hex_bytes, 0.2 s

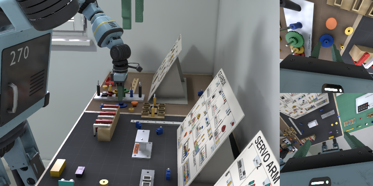R -16 121 857, 0 100 0, -24 0 -97, 110. L -86 551 1436, -1 100 1, -10 1 -99, 35. Base. Camera 600, 0 35 94, 100 0 0

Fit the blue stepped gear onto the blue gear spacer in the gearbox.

800800800800800800000800801835800800800AFA800800800
